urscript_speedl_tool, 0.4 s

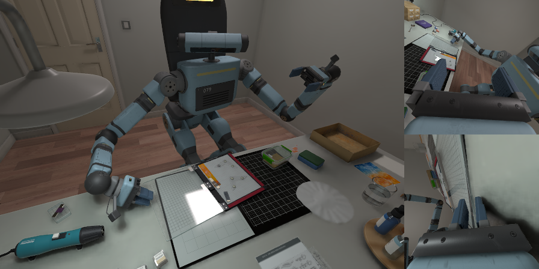R -184 570 431, 84 54 8, -50 82 -28, 17. L 430 246 798, -92 7 -38, -38 -34 86, 94. Camera 595, 1 56 83, 100 -2 0

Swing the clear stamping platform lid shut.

speedl(in_tool([0.000, 0.000, -0.001, -0.01, 0.00, 0.00]), a=5) # right
rq_move(224) # right
speedl(in_tool([0.000, 0.000, 0.000, 0.00, 0.00, 0.00]), a=5) # left
rq_move(0) # left
